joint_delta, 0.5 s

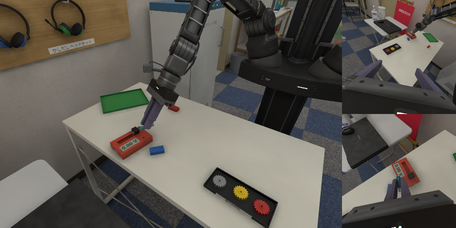R joints 14 46 9 82 111 -32 61, 718 -327 815, 49 -21 -84, -38 -92 0, 12. L joints 4 -3 -28 124 43 54 64, 458 250 980, 46 -64 -62, -81 -59 0, 110. Torso joints 502. Camera 1059 36 1204, -65 -49 -58, -60 80 -1

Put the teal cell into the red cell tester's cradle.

R656590644338606502121488
